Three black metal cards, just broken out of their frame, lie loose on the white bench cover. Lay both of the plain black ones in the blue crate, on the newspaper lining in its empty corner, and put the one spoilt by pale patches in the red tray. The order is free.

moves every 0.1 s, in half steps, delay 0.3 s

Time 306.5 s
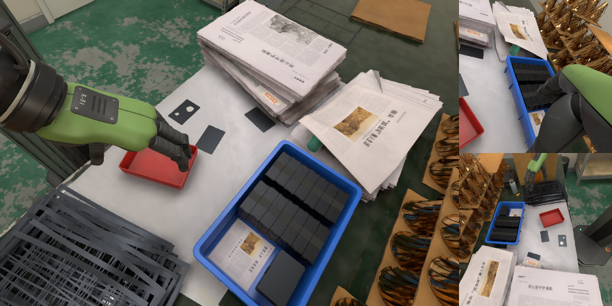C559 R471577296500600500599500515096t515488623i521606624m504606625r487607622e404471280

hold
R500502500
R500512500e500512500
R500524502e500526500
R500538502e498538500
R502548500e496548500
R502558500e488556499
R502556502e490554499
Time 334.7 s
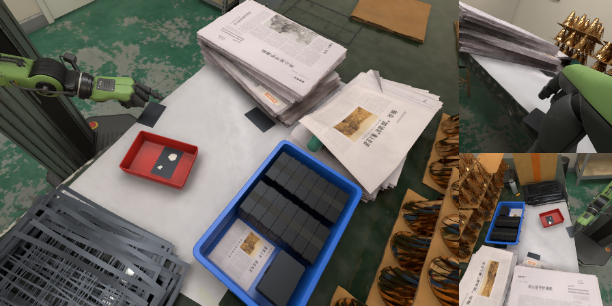C559 R445636374541589521591459497065t516493624i515603625m506544575r490540566e339573350

R494508499506498465500t500514500i500487500
R496508500506500465500t500513500i500487500
R500506502502500466500t500510500i500488500
R507506505498500468500t500508500i500488500
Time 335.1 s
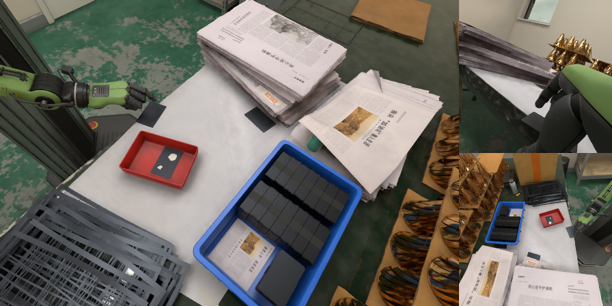C559 R445637374557578525581441497037t515512625i515585625m506544575r490540566e339573350

R511506507495502476500t500502500i500495500
R515504506494502483500t500504499i500493499m500500499
R516504502490500487500t500502500i499497500m500499500
R516504498491500491500t500504499i500496499
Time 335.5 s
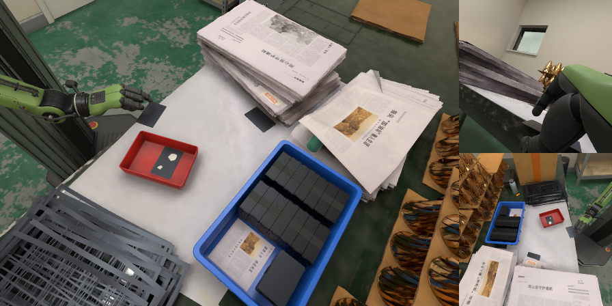C559 R446638375574562526565424496017t515525625i516570626m506544574r490540566e344576352

R516504496491500493500t501511497i501489497m500500498r500500498
R514502498491500495500t500501500i500498500m500501500r500500501
R512502499493500495500t501506499i501494499m500501499r500500499
R508502501495500494500t499496502i499505502m500500501r500500501
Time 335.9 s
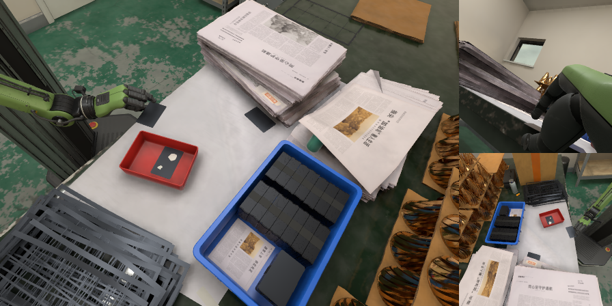C559 R449639375579557522558419500011t515528624i516565625m506543574r490540566e348580354

Rt500503499i500497499r500500499
R502500500t499496501i499504501m500500501r500500501
hold
R500500500i499504501
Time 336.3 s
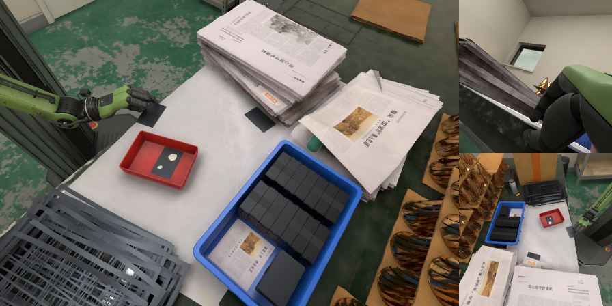C559 R451639374582554519555416504006t515532624i516562625m506544573r490540565e351581354

Rt500503500i500498500
Rt500505500i500496500
hold
Rt500504500i500496500
Rt500504500i500496500
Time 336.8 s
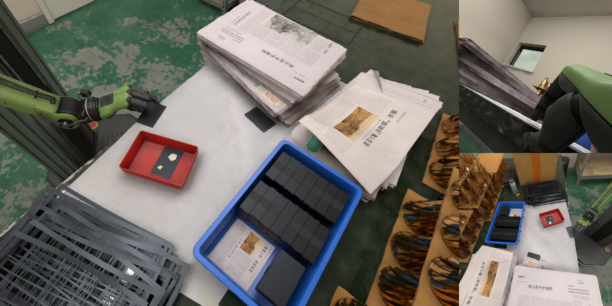C559 R451639374582554519555416504009t515530624i515563625m506544574r490540566e352581354

Ri501496500
Rt500504500i501496500
Rt500504500i501496500
Rt500501500i500499500
